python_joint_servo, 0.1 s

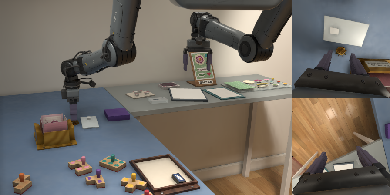R joints 23 -7 -21 81 8 -106 15, 531 -64 236, 0 0 -100, 0 100 0, 94. L joints 21 3 33 58 33 -75 35, 449 480 43, 0 0 -100, -99 -17 0, 56. Torso joints 712. Base. Camera -984 275 561, 95 -7 -29, -7 -100 2
right.servo_j([0.406, -0.126, -0.374, 1.419, 0.136, -1.844, 0.261])
right.gripper.move(0.094)
left.servo_j([0.358, 0.056, 0.574, 1.006, 0.580, -1.301, 0.619])
left.gripper.move(0.056)
torso.move(0.712)
base.move(0.000, 0.000, 0.000)

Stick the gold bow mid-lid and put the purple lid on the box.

left.servo_j([0.375, 0.055, 0.605, 0.948, 0.549, -1.241, 0.629])
left.gripper.move(0.053)
